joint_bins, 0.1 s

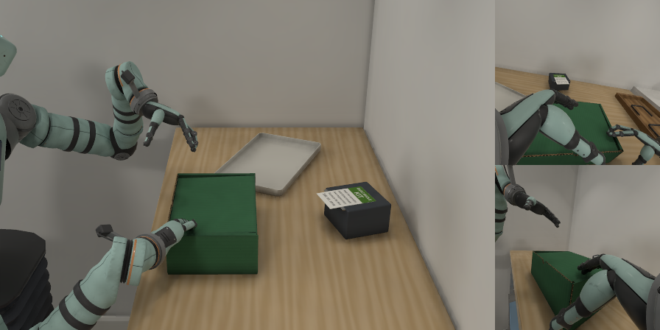R joints 41 14 2 109 98 -95 36, 512 -46 945, -17 73 -66, 76 52 38, 81, tips 13 -11 103, 18 89 104, 4 90 105. L joints 56 46 -2 131 95 -109 135, 497 119 1081, 14 -84 -53, -96 -25 15, 81, tips 13 11 103, 17 -86 105, 4 -90 105. Torso joints 170. Base. Camera 724 -1119 1627, -4 90 -43, 100 5 0

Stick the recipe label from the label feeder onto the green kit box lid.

129 129 128 129 129 128 130 255 128 128 128 128 128 128 127 128 128 130 129 126 127 127 127 129 255 128 127 128 128 130 128 128 130 128 128 128 128 128
